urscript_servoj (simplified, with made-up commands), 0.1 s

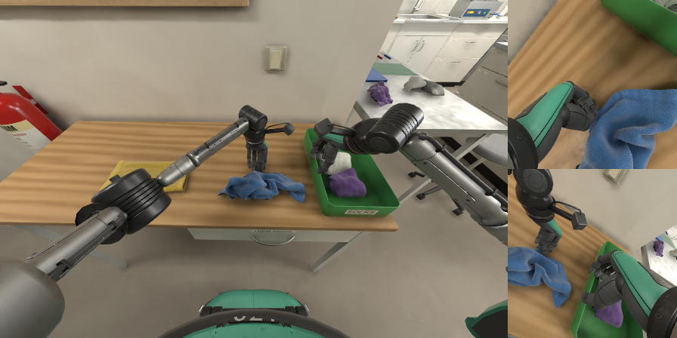R joints 32 53 -26 131 42 -85 51, 459 -184 964, 1 13 -99, 100 -1 1, 42, tips 15 18 124, 21 75 126, 4 75 125, -13 75 122, -28 78 109. L joints 62 5 -57 64 45 -88 36, 533 -26 838, -47 3 -88, -87 18 47, 0, tips 16 -47 121, 20 -56 124, 4 -58 125, -12 -53 122, -28 -55 109. Torso joints 265. Base. Head 0 43. Camera 126 0 1316, 66 0 -75, 0 -100 0
right: servoj([0.5656, 0.9334, -0.4622, 2.2789, 0.7369, -1.4807, 0.8924])
right: rq_move(145)
right: set_thumb([0.015, 0.018, 0.124])
right: set_index([0.021, 0.075, 0.126])
right: set_middle([0.004, 0.075, 0.125])
right: set_ring([-0.013, 0.075, 0.122])
right: set_little([-0.028, 0.078, 0.109])
left: servoj([1.0908, 0.0900, -1.0009, 1.1162, 0.7788, -1.5337, 0.6308])
left: rq_move(255)
left: set_thumb([0.016, -0.047, 0.121])
left: set_index([0.020, -0.056, 0.124])
left: set_middle([0.004, -0.058, 0.125])
left: set_ring([-0.012, -0.053, 0.122])
left: set_little([-0.028, -0.055, 0.109])
set_torso([0.265])
set_base([0.000, 0.000, 0.0000])
set_head([-0.0014, 0.7508])

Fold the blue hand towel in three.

right: servoj([0.5665, 0.9326, -0.4629, 2.2784, 0.7366, -1.4813, 0.8923])
right: rq_move(144)
left: servoj([1.0914, 0.0929, -1.0004, 1.1189, 0.7729, -1.5295, 0.6384])
left: set_thumb([0.018, -0.061, 0.114])
left: set_index([0.020, -0.045, 0.120])
left: set_middle([0.005, -0.052, 0.123])
left: set_ring([-0.012, -0.054, 0.122])
left: set_little([-0.027, -0.055, 0.109])
